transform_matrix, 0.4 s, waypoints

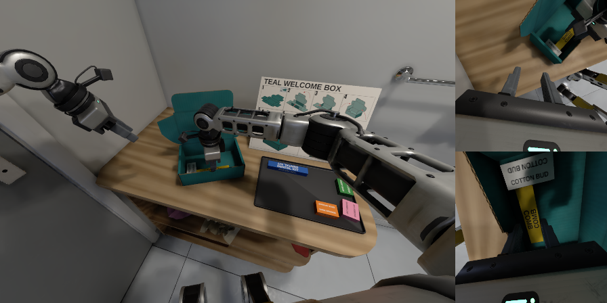R 483 -9 49, -1 0 -100, 100 5 -1, 37. L 504 221 212, 23 -36 -91, -84 -54 0, 40. Base. Head -8 46. Camera 120 -12 492, 69 -10 -72, -14 -99 0
right matrix: -0.048 0.999 -0.005 0.483 0.999 0.048 -0.001 -0.009 -0.001 -0.005 -1.000 0.049; gripper: 0.037
left matrix: 0.489 -0.841 0.230 0.504 -0.762 -0.540 -0.358 0.221 0.425 0.000 -0.905 0.212; gripper: 0.040
base: 0.000 0.000 0.000
head: -0.144 0.799

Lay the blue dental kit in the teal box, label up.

right matrix: -0.032 0.999 -0.009 0.483 0.999 0.032 -0.004 -0.058 -0.004 -0.009 -1.000 0.117
left matrix: 0.489 -0.841 0.231 0.504 -0.762 -0.541 -0.357 0.221 0.425 -0.001 -0.905 0.212
base: 0.001 0.000 0.000
head: -0.146 0.796
